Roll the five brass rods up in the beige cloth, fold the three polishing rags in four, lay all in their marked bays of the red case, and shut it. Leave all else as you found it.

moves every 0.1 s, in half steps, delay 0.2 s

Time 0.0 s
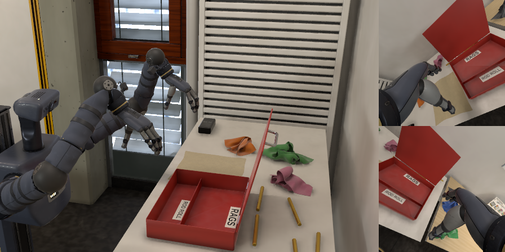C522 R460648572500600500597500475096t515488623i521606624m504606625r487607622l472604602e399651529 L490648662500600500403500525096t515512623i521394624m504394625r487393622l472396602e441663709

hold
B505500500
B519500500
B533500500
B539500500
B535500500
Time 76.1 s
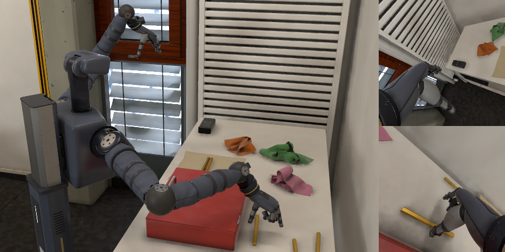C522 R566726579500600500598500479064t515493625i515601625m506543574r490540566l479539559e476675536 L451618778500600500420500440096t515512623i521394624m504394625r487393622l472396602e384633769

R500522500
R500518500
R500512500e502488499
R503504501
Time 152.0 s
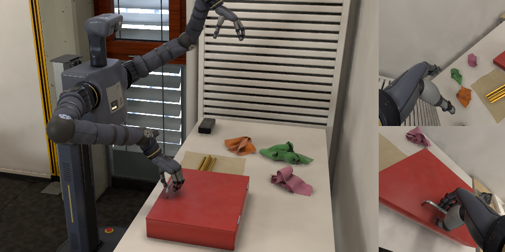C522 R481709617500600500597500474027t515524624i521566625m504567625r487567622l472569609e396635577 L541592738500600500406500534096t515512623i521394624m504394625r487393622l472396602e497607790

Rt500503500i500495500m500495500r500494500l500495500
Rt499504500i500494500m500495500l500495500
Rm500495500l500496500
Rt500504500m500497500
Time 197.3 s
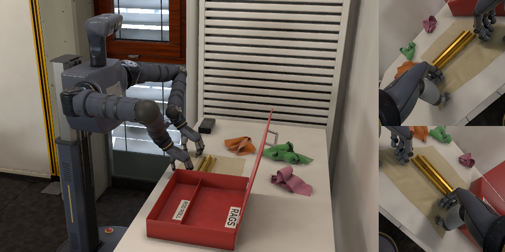C522 R489732686498600500600502496031t515525624i521570625m504572625r488573621l472575609e461637621 L502732732502600499411502545038t515480625i521427625m504427625r488426621l473425610e485657820

hold
Lt500502500
Ri500502501
Rt500505500i500497500m500495500r500495500l500495500 Lt500496500i500504500m500504500r500505500l500504500
Ri500496500
Ri500495500 Lt500495500i500504500m500504500
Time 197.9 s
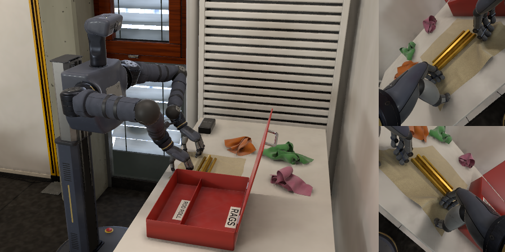C522 R489732686498600500600502496037t515521624i521574625m504573625r488573621l472575609e461637621 L502732732502600499411502545039t515481624i521427625m504427625r488426621l473425610e485657821

Rt500499500i500501500m500501500r500497500l500497500 Lt500495500i500502500m500502500
Rt500505499i500498500m500499500r500496500l500496500
Rt500501500i500498500r500501500l500501500 Lt500495499i500502500r500505500l500505500
Rt500507499i500496500m500498500r500498500l500497500 Lt501488498i500506499m500503500r500506500l500506500
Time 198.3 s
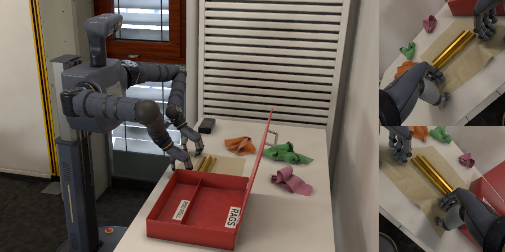C522 R489732686498600500600502495029t515525624i521570625m504569625r488568621l472570609e461637621 L502732732502600499411502545032t515478624i521432625m504431625r488431621l472429610e485657821

Rt501513497i500493499m500496499r500498500 Lt502481495i500510498m500506499
Rt500498500i500500501m500500501r500501500l500501500 Lt502483495i500510497r500503500l500503499
Rt500494501m500501500 Lt501491498i500506499m500504499r500503500l500503499
Ri500504501 Lt499501501i500501500m500502500r500504500l500504500
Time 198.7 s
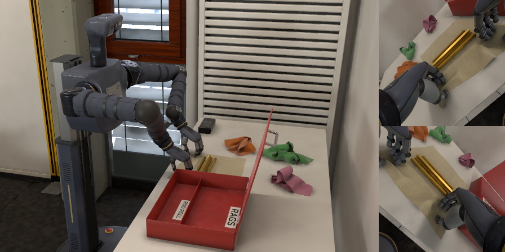C522 R489732686498600500600502495020t515532623i521566625m504567625r488566622l472567609e461637621 L502732732502600499410502545017t516467623i521437624m504434625r488436621l472434610e485657821

R500502500 Lt499507503i500498501
Ri500503500 Li500498501r500504500l500504500
Ri500503500 Lt499506502
Ri500504500 Lt499504502i500499501m500500501
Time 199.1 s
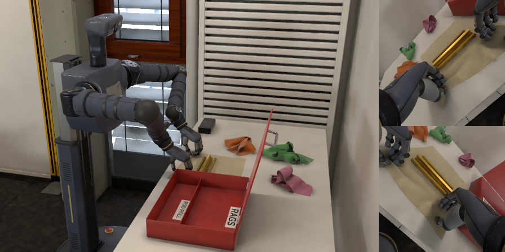C522 R489732686498600500600502496026t515526624i521566625m504568625r488568622l472570609e461637621 L502732732502600499411502545006t516461621i521442623m504438624r488440621l472438609e485657821

Lt499504501i500499501
Lr500501500
Ri501502501 Lm500501500l500501500
Lt500502501r500501500
Lt500499500i500501500m500501500
R500500500i500501501e497506490 L500502500t501492498i500505498m500503499
